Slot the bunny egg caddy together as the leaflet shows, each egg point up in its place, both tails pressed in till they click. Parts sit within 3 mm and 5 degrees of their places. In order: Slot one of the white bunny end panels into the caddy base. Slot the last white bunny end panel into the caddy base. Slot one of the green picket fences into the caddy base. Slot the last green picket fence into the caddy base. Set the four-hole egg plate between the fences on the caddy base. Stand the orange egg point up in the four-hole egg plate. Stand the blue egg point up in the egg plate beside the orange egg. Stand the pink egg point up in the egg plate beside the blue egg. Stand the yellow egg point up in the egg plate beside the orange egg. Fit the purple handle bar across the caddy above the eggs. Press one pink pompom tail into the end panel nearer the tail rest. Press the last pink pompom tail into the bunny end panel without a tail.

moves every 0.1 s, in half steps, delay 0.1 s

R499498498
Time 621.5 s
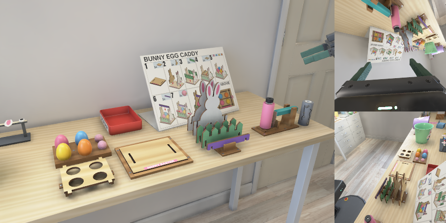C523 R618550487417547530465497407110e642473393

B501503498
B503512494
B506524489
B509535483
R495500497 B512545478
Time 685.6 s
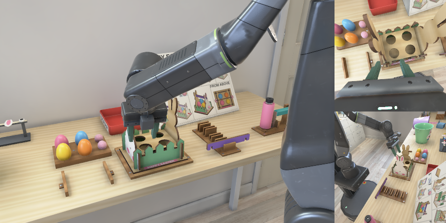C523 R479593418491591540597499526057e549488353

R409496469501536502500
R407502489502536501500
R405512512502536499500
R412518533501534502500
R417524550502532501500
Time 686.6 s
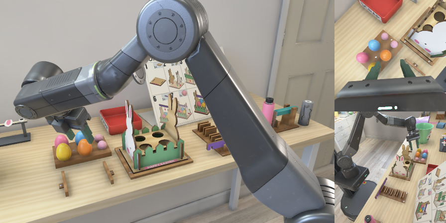C523 R434600429516590541594499465057e502511365

R488502510
hold
R502496499
hold
hold
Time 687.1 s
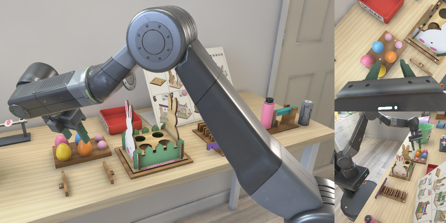C523 R431601432516590540593500462057e498516368

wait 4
R501496498
hold
hold
R504498499
hold
R504500501
R506516506
R510532512
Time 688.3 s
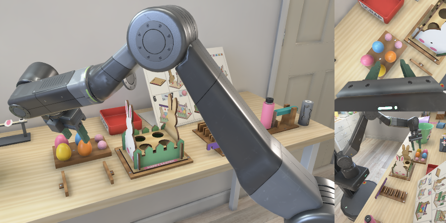C523 R431601431516590541593500462057e498516368

R511540515
R510538518
R509530514
R507520508
R505510503
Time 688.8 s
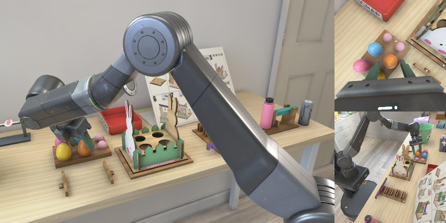C523 R433611435517590540593500462057e496518371

hold
hold
R502496499500500500482
hold
hold
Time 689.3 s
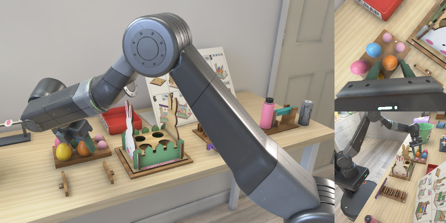C523 R434612436516590540593500462057e495519371

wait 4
R502500499500500500496
hold
hold
R504470499
R505440496
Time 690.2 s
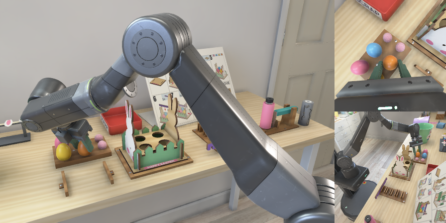C523 R434612436517590541593500462042e495519371

R516420485
R532420467
R553438446
R567462431500498500500
R572476428
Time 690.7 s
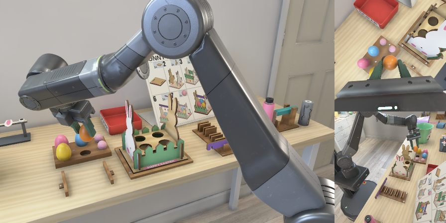C523 R440595429516590541593500462042e506508365

R575478429499498498500
R581478436499498498500
R588478446500498500500
R596482464500498500500
R602486485500498500500
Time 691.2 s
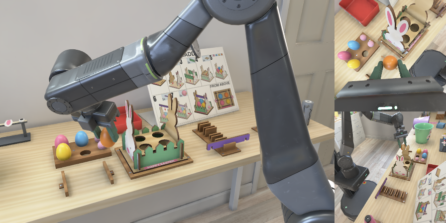C523 R461589412515590542594500465042e527494355

R603490508500498500500
R602494525499498498500
R598498535499498498500
R594500542500498500500
R577504554500498500500
